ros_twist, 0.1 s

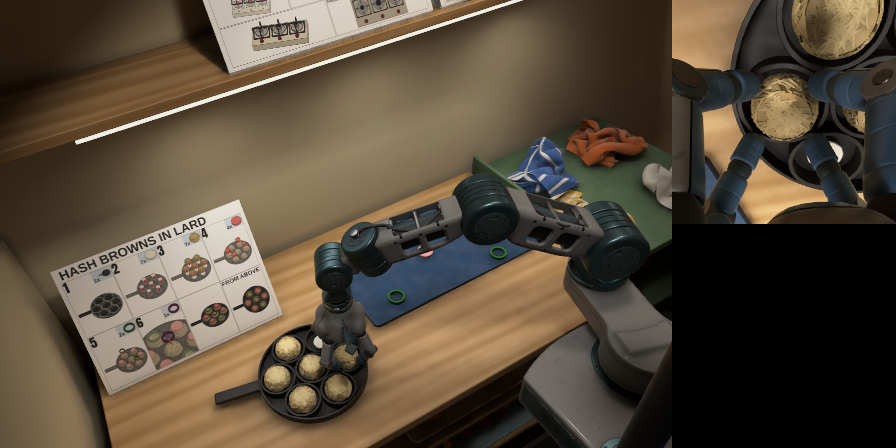R 423 424 46, 0 0 -100, 87 50 0, 55, tips 0 -37 158, 37 0 158, 0 37 158, -37 0 157. Base. Camera -227 685 1024, 69 -30 -66, -47 -88 -9

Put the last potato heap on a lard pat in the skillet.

twist: {linear: {x: 0.000, y: 0.001, z: 0.029}, angular: {x: 0.00, y: 0.00, z: 0.00}}
gripper: {position: 0.056}
thumb: {thumb_x: 0.000, thumb_y: 0.000, thumb_z: 0.000}
index: {index_x: 0.000, index_y: 0.000, index_z: 0.000}
middle: {middle_x: 0.000, middle_y: 0.000, middle_z: 0.000}
ring: {ring_x: 0.000, ring_y: 0.000, ring_z: 0.000}
cmd_vel: {linear: {x: 0.000, y: 0.000}, angular: {z: 0.00}}
